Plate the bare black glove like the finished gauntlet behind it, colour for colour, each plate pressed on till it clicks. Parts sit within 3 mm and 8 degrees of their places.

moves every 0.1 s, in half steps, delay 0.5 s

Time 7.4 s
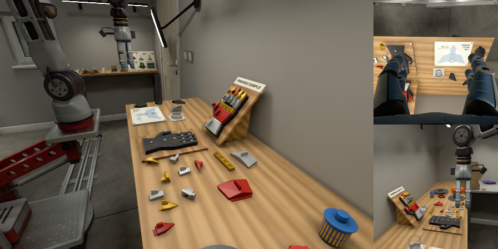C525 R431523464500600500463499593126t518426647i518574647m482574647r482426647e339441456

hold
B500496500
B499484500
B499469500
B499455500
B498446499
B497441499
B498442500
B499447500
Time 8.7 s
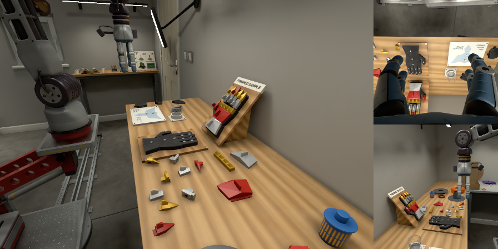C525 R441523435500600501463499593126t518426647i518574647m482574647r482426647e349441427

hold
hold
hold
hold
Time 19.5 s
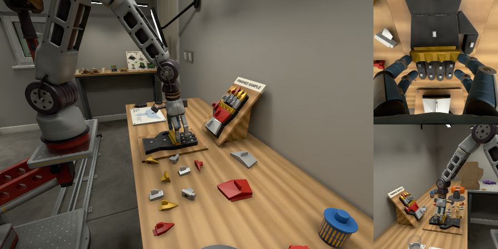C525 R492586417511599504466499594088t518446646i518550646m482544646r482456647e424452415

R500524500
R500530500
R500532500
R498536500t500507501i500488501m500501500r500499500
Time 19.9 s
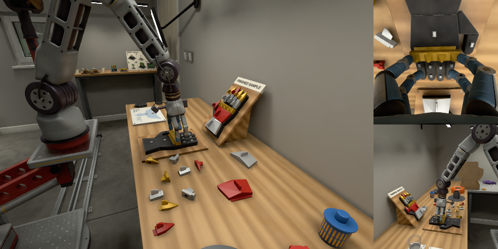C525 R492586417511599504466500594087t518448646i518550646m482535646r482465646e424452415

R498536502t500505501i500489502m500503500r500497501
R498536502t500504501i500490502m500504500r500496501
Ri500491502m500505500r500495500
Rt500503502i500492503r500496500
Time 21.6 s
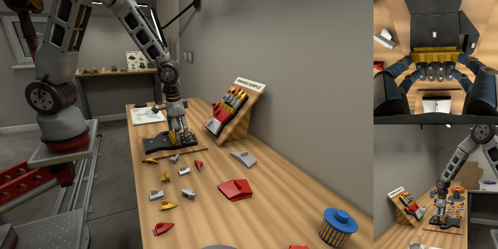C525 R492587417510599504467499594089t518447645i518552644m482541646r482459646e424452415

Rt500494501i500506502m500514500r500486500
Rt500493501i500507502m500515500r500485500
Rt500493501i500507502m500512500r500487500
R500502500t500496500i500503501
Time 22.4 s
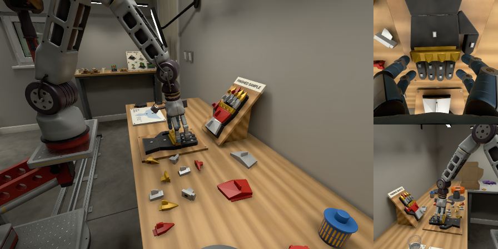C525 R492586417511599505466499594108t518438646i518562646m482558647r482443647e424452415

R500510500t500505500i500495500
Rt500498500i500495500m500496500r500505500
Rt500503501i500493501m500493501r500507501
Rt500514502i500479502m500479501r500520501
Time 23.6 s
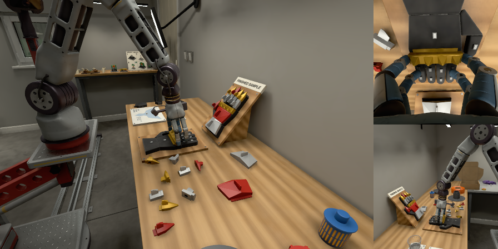C525 R492589417512599505467500594100t518443647i518559647m482526646r482460648e426453415

Rt500501500i500498500m500508499r500494499
Rt500501500i500498500m500505499
Rt500501500i500499500m500504499r500496499
Rt500507500i500493500m500496499r500504499
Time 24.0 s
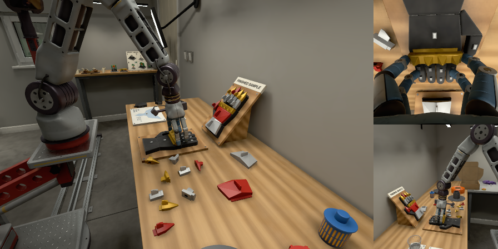C525 R492589417511599505466499594102t518440647i518558647m482544648r482452648e425453415

Rm500495500r500505500
Rt500501500i500498500m500499500r500501500
Rt500498500i500501500m500503500r500497500
Ri500502500m500504500r500496500
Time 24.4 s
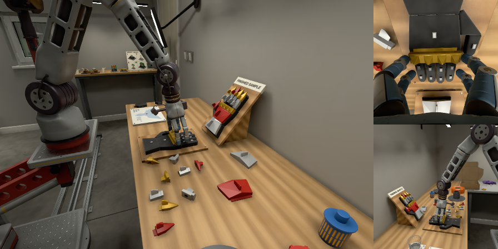C525 R492588417511599505466499594103t518440647i518559647m482554647r482445647e425452415

Rt500498500m500504500r500496500
Rt500498500i500502500
Rt500496500i500504500m500505500r500495500
Ri500506500m500507500r500493500
Rt500499500i500504500
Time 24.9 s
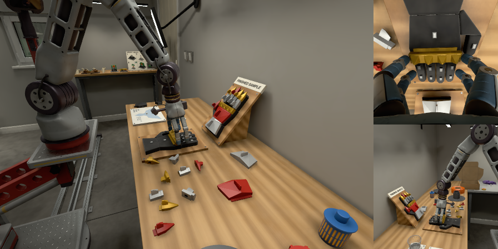C525 R492588417511599505466499594104t518439646i518559647m482553647r482446647e425452415

Ri500501500m500504499
R500498500t500501500i500498500r500499499
R500488500r500499499
R500474500t500504500m500499500
R500466494t500508500i500496500m500495500r500503500
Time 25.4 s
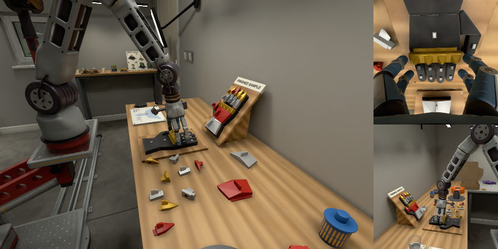C525 R492588417511599505466499594114t518435646i518565647m482560647r482439647e425452415

R501464486500502500500t500510500i500493500m500492500r500507500
R500470474t500510500i500490500m500490500r500510500
R497482460500502498500t500507500i500489500m500489500r500511500
R498492448t500505500i500489500m500489500r500511500
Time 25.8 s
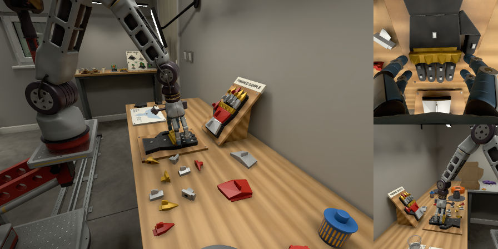C525 R492586417511599505466499594111t518436646i518563647m482563647r482437647e423451415

R497496438500504498500t500504500i500489500m500488500r500511500
R499500428502504498500t500505500i500489500m500488500r500511500
R496500422502504496500t500506500i500488500m500488500r500512500
R498500420500504496500t500507500i500488500m500489500r500512500
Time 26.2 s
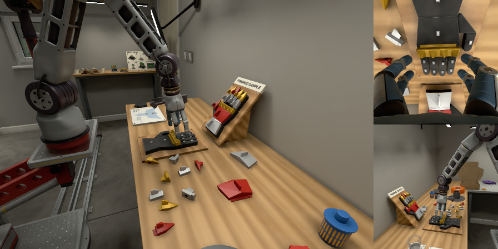C525 R492579413512599505467499595091t518448646i518555647m482554647r482445647e418449413

R496500422500506496500t500508500i500488500m500489500r500512500
R496500420500506496500t500509500i500488500m500488500r500512500
R496498420500506496500t500510500i500488500m500488500r500512500
R498498420500504496500t500510500i500488500m500489500r500512500
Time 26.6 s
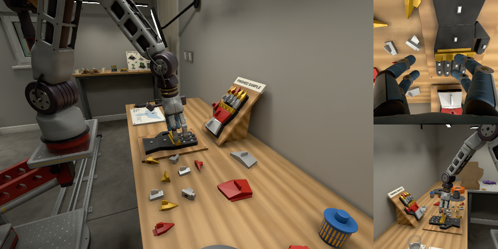C525 R491579399514599506470499595072t518454646i518542647m482539647r482458647e417449407

R498500422500504496500t500511500i500495500m500495500r500505500
R496502422500506496500t500511500i500495500m500496500r500505500
R498500420500506496500t500511500i500497500r500503500
R498498420500506496500t500503498i500490497m500491497r500510497
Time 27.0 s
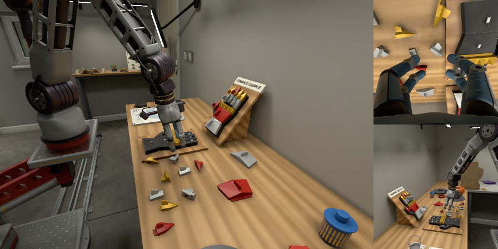C525 R491579382517598506473499596047t518464646i518527647m482526647r482473647e417450400

R498500422500504496500t500500501i500499500m500499500r500501500
R496500424500504496500t500502501
R497500426500504496500t500506499i500494498m500494498r500506498
R497504434500504498500t500515494i500480491m500480491r500520491
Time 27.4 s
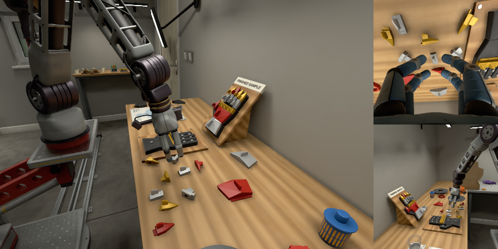C525 R490579365520598505477499597025t518478646i518519647m482518647r482481647e417452392

R498512446500504498500t500501500i500502501m500502501r500498501
R499520460t500496502
R498528474
R499528486
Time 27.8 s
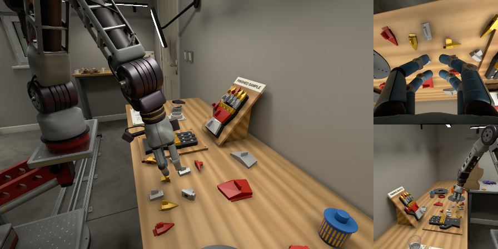C525 R490578349524597505480500598018t518482647i518516646m482515646r482484646e418454384

R500522494500502498500
R500514500
R500508500
hold
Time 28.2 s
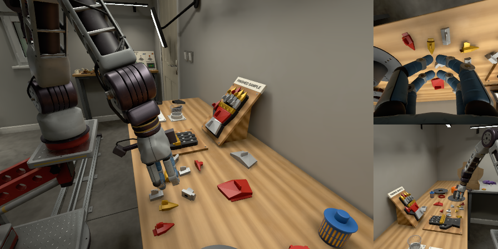C525 R489581338525597505482500598013t518485646i518514646m482514646r482486646e420457378

hold
hold
R504506500500498500500
R508514497
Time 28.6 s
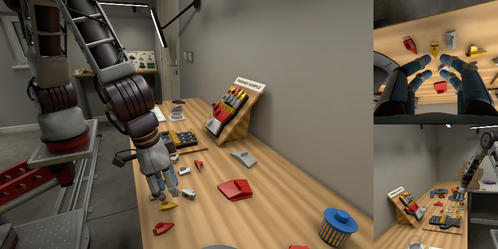C525 R489586337526597505483500598017t518484646i518516647m482516647r482484647e421459377

R506522498500498500500
R502522500
R500522500
R500522500t500501500i500498500m500498500r500502500
R500516500t500505500i500494500m500495500r500505500
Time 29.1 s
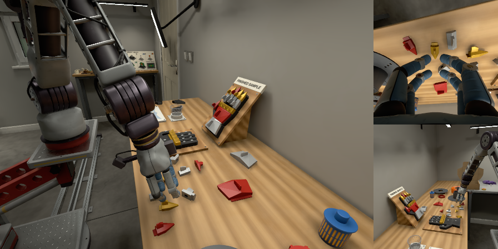C525 R490587337526597505482500598017t518484646i518516647m482516647r482484647e422460376

R500510500m500495500r500506500
Rt500505500i500494500m500494500r500506500
Rt500505500i500494500m500494500r500506500
Rt500504500i500494500m500494500r500506500
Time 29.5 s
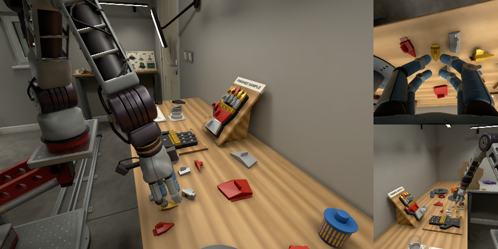C525 R490591336526597505481500598017t518484646i518516647m482516647r482484647e425462374

Rt500501500i500497499m500498499r500502499
Rt500512493i500481489m500483490r500517490
R500502500t500524486i500465477m500468478r500532478
Rt500531479i500458466m500460468r500540468
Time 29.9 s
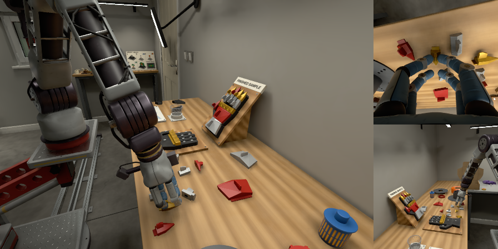C525 R490593336526597505481500598005t518489646i518510647m482510647r482490647e425463373

Ri500459467m500461469
R500486502
R500462504t500529481i500458468
R503444518500498500500
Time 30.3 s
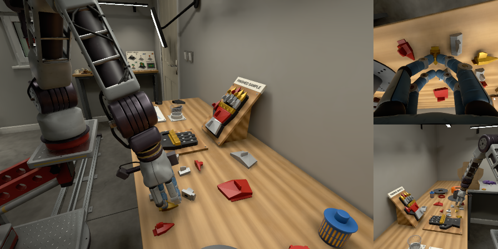C525 R490593336526597505481500598001t518491646i518507646m482505645r482495645e425463373

R511438541500496500500
R519450573500494500500
R527470600500494500500
R531490618500494500500
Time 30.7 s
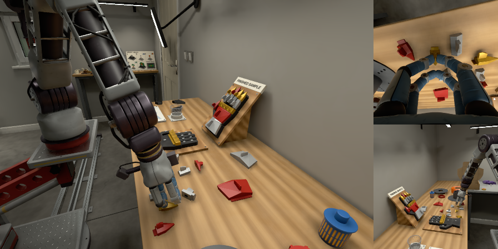C525 R490591337526597505481500598000t518492645i518507646m482505645r482495645e424461375

R533498624500494500500
R533500624502492500500
R531500624502492500500
R531500624500492500500
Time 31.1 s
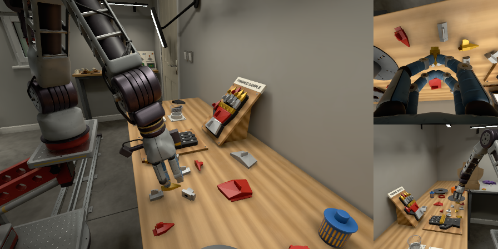C525 R493580348526596505478500598000t518492645i518507646m482505645r482495645e420455385

R533500626500492500500
R531500618502494498500
R528500608502494498500
R523502589
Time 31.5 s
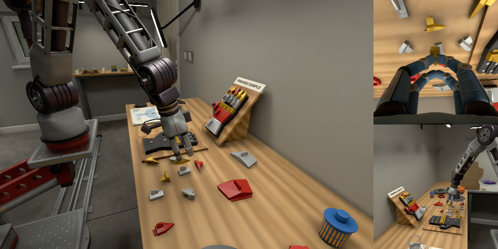C525 R500580374525597507474500596000t518492645i518507646m482505645r482495645e422453397

R517506563502498500500
R509506537502498500500
R503504518
R500500506
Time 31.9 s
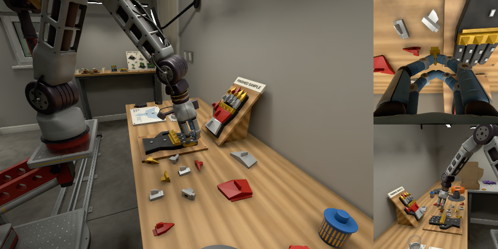C525 R507580400525596508469501595000t518492645i518507646m482505645r482495645e425453408

R500500502
hold
hold
hold
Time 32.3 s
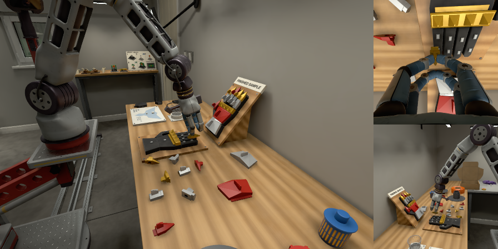C525 R510581412525597508467500594000t518492645i518507646m482505645r482495645e427454412

hold
R500508500504500502500
R500516500508500503500
R500518498
R498514498
R498512500
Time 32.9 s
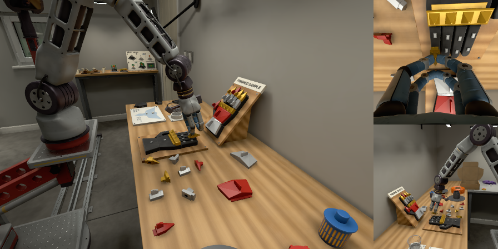C525 R510581413525596509467500594000t518492645i518507646m482505645r482495645e427454412

R500510500
R500510500
R500508500
R500506500
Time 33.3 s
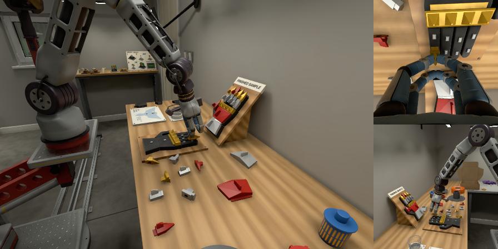C525 R510583413524596512467496594000t518492645i518507646m482505645r482495645e430455411

hold
hold
R500512500
R500520500
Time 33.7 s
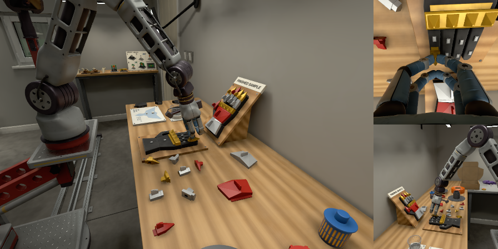C525 R510586413524596512467496594000t518492645i518507646m482505645r482495645e431456410

R502526500
R502532502
R500532502
R500534500500498498500
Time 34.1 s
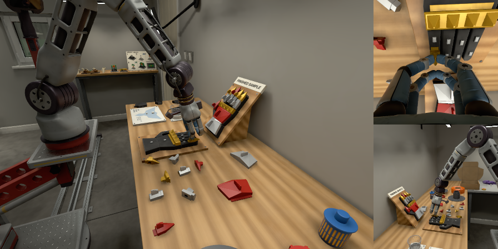C525 R510586413524596512467496594000t518492645i518507646m482505645r482495645e431456410

hold
hold
R498524502t500527483i500459472m500463472r500537472
R498514502
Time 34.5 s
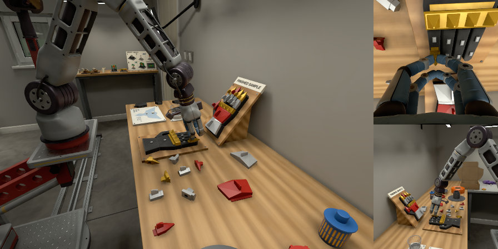C525 R510586413523597512467496594000t518492645i518508645m482505645r482495645e432457410

R498508500
R498502500t500528482i500458470m500462471r500538471
R498498500i500457469m500462470r500539470
R498498500
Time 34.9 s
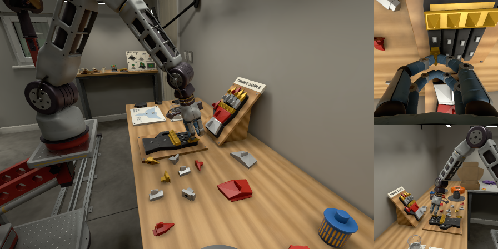C525 R510586413523597513467495594000t518493645i518508645m482505645r482495645e432457410

R498496500
hold
R498496500500500500500
hold
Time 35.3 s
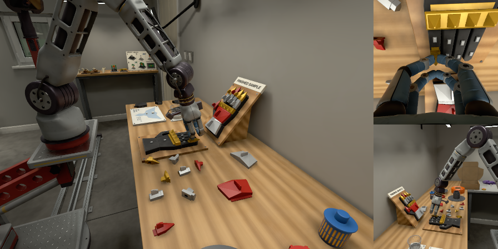C525 R510586413523596513467496594000t518493645i518508646m482505645r482495645e431456410

hold
Rt500516492i500476487m500478488r500522488
Rt500501500i500499500m500499500r500501500
R500496500t500499500i500501500m500501500r500499500
hold
R500498500t500500499i500500499m500500499r500500499
Rt500500499i500500499
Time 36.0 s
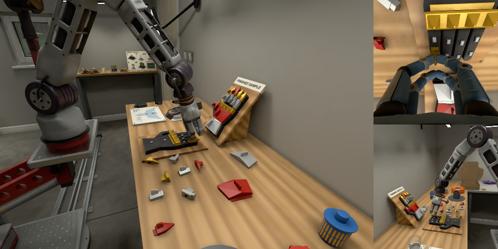C525 R510586413524596513467496594000t518492645i518507646m482505645r482495645e431456410

Rt500499499i500501499m500501499r500499499
Rm500501500
R498492498t500498500i500502500m500502500r500498500
R494476496500502500500t500493501i500507501m500508501r500491501
R479472485502506500500t500490501i500510500m500512501r500488501
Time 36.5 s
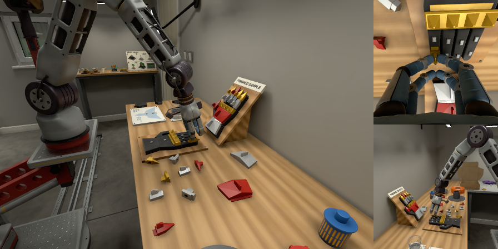C525 R510586413524596513467496594005t518489646i518510646m482507645r482493645e431456410

R458482471502510502500i500509500m500511501r500489501
R435494455504514502500
R416500442506520502500r500497501
R403500433506526502500
R397500429506528504500
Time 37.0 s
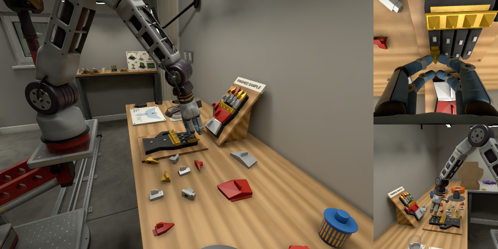C525 R509582412524596513468496594014t518484646i518514646m482512645r482488645e427454410

R403500435506526504500
R416502444506522502500
R439510458504516502500
R464520475502508502500
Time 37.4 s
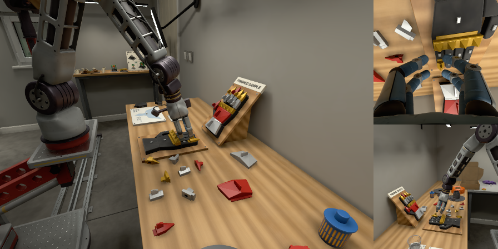C525 R494581402525596513480492598027t518478646i518521646m482521646r482479646e416449406

R483524489500504502500
R492514497
R498506498
hold
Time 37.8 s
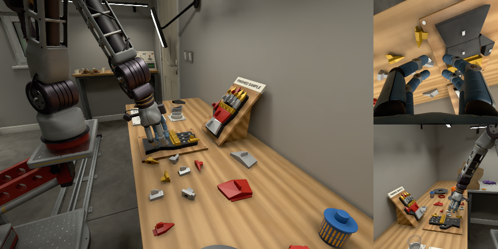C525 R474581389527595513497487599027t518478646i518521646m482521646r482479647e406445402

hold
hold
R504502500501500516500
R508504497502502534500
